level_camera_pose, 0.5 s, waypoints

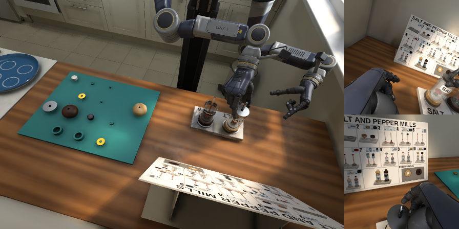R 278 478 368, 31 88 -36, -76 0 -65, 42, tips 15 8 124, 15 86 126, 7 43 72, -10 41 62, -21 40 57. L 458 512 429, -86 50 -10, -11 0 99, 72, tips 15 12 123, 15 -106 124, 6 -44 74, -10 -40 66, -22 -39 59. Base. Camera 1463, 6 82 57, 100 -7 0
R570620342531588464424500435042t500500500i500500500m500500500r500500500l500500500 L614628357414550490489500599072t500500500i500500500m500500500r500500500l500500500 B500500500

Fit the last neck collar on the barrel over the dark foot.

R569617342531588464424500435042m500500502r500499504l500500502 Ll500500501
